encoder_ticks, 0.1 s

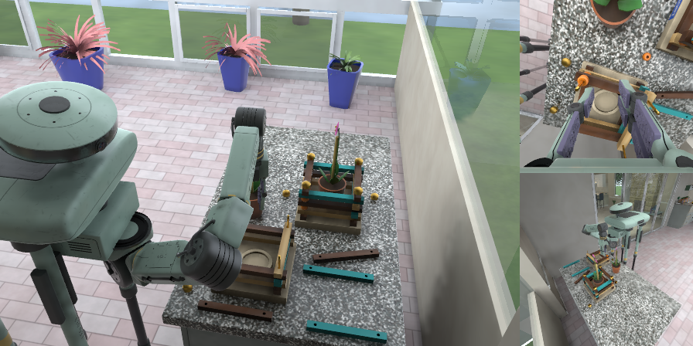R joints 35 120 -55 110 -48 107 -15, 506 189 174, 0 0 -100, 96 29 0, 37. Torso joints 610. Base. Camera 688 -748 967, -14 80 -59, 99 17 0
2446,3417,1421,3303,1504,3264,1876,37,610,0,0,2048

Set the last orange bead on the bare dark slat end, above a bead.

2427,3411,1392,3290,1482,3256,2067,37,610,0,0,2048
